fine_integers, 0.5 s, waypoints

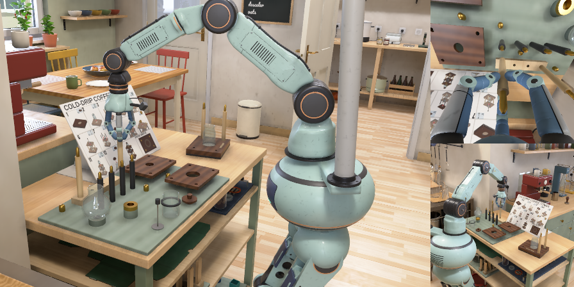R 593 -56 192, 0 0 -100, 76 65 0, 11, tips 0 -12 145, 12 6 146, -13 7 146. Base. Camera 262 1290 657, 1 -94 -33, -100 -3 4
59251,-5636,19153,13055,28568,21,1100,0,-1243,14531,1224,645,14581,-1253,675,14566,0,0,0

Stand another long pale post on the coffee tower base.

46431,-19845,19631,17310,26212,-122,1325,0,777,13308,-1575,-948,12435,1542,-825,12372,-2,-3,0
